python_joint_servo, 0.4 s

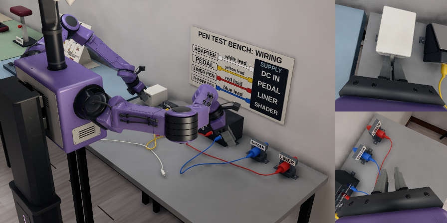R joints 131 76 40 117 35 91 66, 502 -429 169, 34 -38 -86, -75 -66 0, 21. L joints 112 35 34 97 57 39 69, 610 240 52, 50 2 -87, 2 -100 0, 11. Torso joints 805. Base. Camera -531 -1238 1023, 58 65 -49, 75 -66 0
right.servo_j([2.278, 1.323, 0.702, 2.047, 0.611, 1.591, 1.148])
right.gripper.move(0.021)
left.servo_j([1.960, 0.604, 0.595, 1.686, 0.993, 0.673, 1.212])
left.gripper.move(0.011)
torso.move(0.805)
base.move(0.000, 0.000, 0.000)

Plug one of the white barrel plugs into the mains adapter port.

right.servo_j([2.271, 1.308, 0.701, 2.062, 0.602, 1.611, 1.190])
right.gripper.move(0.018)
left.servo_j([1.983, 0.613, 0.592, 1.710, 0.994, 0.684, 1.209])
left.gripper.move(0.026)
